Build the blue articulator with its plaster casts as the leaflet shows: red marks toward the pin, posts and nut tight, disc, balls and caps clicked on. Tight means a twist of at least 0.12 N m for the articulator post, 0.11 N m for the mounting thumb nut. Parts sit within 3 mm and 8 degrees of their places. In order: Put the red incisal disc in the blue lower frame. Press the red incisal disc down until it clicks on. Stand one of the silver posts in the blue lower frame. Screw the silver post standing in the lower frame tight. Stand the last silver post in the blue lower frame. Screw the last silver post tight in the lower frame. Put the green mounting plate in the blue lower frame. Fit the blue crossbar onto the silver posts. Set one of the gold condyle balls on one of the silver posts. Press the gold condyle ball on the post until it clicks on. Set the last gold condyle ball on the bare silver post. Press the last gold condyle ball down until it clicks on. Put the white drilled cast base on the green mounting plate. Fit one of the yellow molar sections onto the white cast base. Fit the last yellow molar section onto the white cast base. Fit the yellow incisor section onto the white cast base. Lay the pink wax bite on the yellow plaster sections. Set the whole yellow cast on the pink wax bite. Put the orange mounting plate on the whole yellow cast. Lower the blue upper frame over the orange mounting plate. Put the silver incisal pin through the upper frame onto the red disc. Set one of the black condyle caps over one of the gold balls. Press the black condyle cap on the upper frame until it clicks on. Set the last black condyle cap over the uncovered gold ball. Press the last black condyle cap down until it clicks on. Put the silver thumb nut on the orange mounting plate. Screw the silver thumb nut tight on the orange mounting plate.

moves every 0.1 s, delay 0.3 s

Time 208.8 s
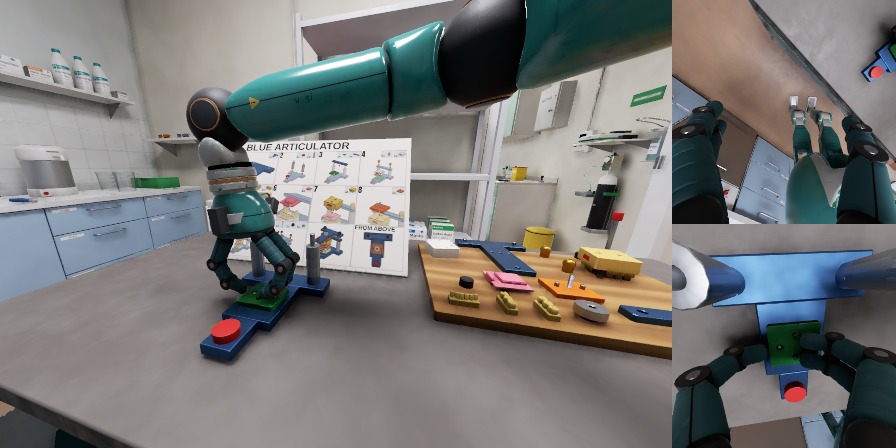C515 R472544325512599498595488473033t500474631i512524631m488524631e538473315 L419493270500600500591500541126t500575645i512426647m488426647e379448209 E476514

R500493500
R500497500
hold
hold
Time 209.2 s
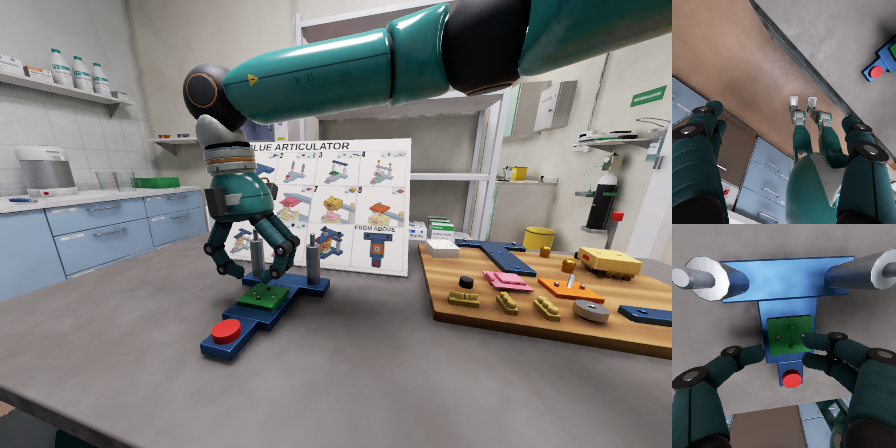C515 R472538325512599498595488473036t500472630i512526631m488526631e538470315 L419493270500600500591500541126t500575645i512426647m488426647e379448209 E476514

hold
Rt500495506i500506506m500506506
Rt500482514i500520514m500520514
Rt500465516i500536516m500536516
Rt500464510i500539509m500539509
hold
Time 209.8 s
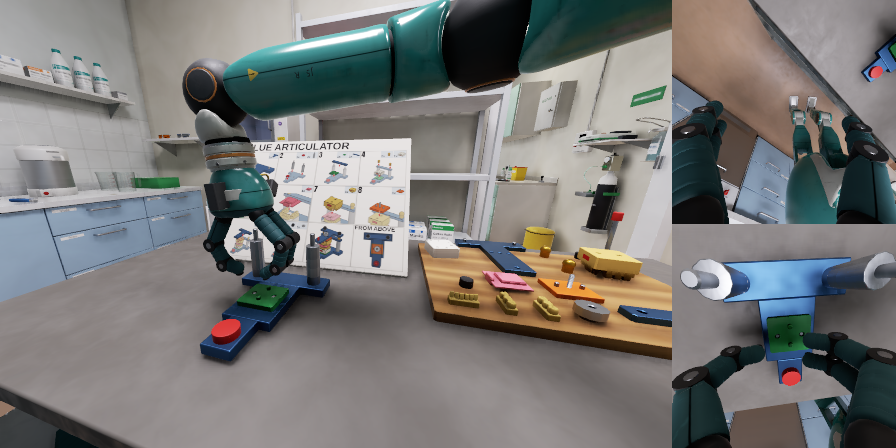C515 R472537325512599498595488473039t500471631i512528632m488528632e538470315 L419493270500600500591500541126t500575645i512426647m488426647e379448209 E476514

Rt500486498i500512498m500512498
Rt500493498
hold
R501499500t500504500i500496500m500496500
